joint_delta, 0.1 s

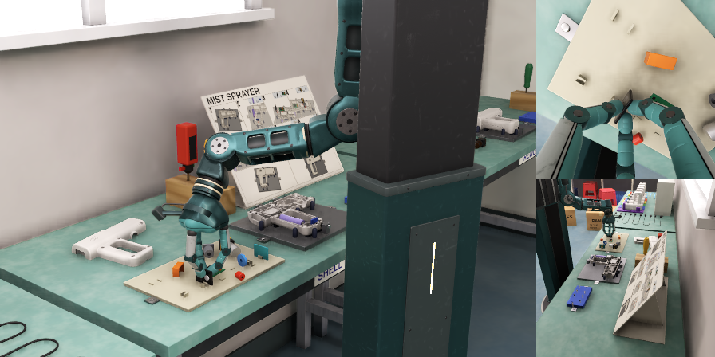R joints -54 -6 86 39 -65 105, 197 268 41, 0 0 -100, 45 -89 0, 7, tips 0 -13 152, 10 6 152, -9 5 152. Torso joints 820. Base. Camera -1048 878 674, 81 -50 -30, -52 -85 0

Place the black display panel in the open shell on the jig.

R500499504499497502493t500509496i490494494m510494495 B500500500
